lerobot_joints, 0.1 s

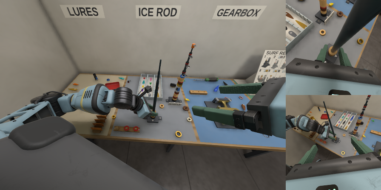R joints 119 47 -60 136 85 -67 33, 413 -51 332, 38 68 -63, 87 -49 0, 110. L joints 78 49 -63 126 47 -61 26, 496 114 73, 48 -48 -73, -71 -70 -1, 36. Torso joints 362. Base. Head 26 46. Camera 202 35 504, 63 30 -72, 44 -90 0
{"right_j1.pos": 119.2, "right_j2.pos": 46.6, "right_j3.pos": -59.6, "right_j4.pos": 135.5, "right_j5.pos": 84.8, "right_j6.pos": -66.8, "right_j7.pos": 32.7, "right_grip.pos": 100, "left_j1.pos": 78.5, "left_j2.pos": 49.4, "left_j3.pos": -62.6, "left_j4.pos": 126.5, "left_j5.pos": 47.2, "left_j6.pos": -60.8, "left_j7.pos": 26.0, "left_grip.pos": 33, "t1.pos": 361.8, "forward.pos": 0.0, "left.pos": 0.0, "turn_left.pos": 0.0, "pan.pos": 25.9, "tilt.pos": 45.8}

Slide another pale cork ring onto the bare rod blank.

{"right_j1.pos": 119.2, "right_j2.pos": 46.6, "right_j3.pos": -59.6, "right_j4.pos": 135.5, "right_j5.pos": 84.8, "right_j6.pos": -66.8, "right_j7.pos": 32.7, "right_grip.pos": 100, "left_j1.pos": 78.5, "left_j2.pos": 49.4, "left_j3.pos": -62.6, "left_j4.pos": 126.4, "left_j5.pos": 47.2, "left_j6.pos": -60.8, "left_j7.pos": 25.9, "left_grip.pos": 38, "t1.pos": 361.8, "forward.pos": 0.1, "left.pos": 0.0, "turn_left.pos": 0.0, "pan.pos": 25.9, "tilt.pos": 45.8}
